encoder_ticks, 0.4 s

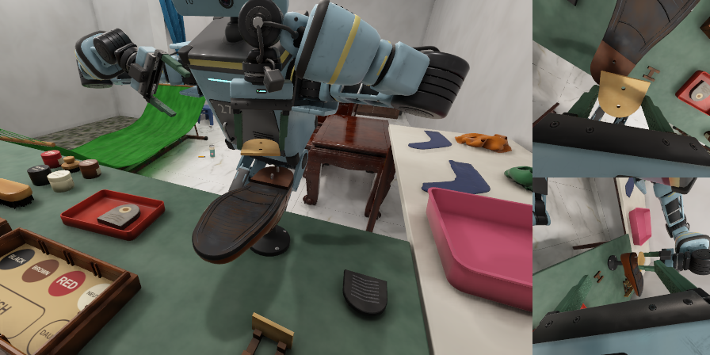R joints 113 52 -66 131 -59 50 -116, 354 -34 279, -14 86 -49, -9 48 87, 110. L joints 129 58 -76 123 107 -105 -81, 406 254 221, -2 0 -100, 51 -86 -1, 74. Torso joints 356. Base. Camera 825 503 400, -77 -43 -47, -50 86 3
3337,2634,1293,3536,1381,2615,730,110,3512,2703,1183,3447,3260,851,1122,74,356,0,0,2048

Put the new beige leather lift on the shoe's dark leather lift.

3338,2634,1293,3536,1381,2615,731,110,3471,2752,1203,3482,3240,859,911,64,356,0,0,2048
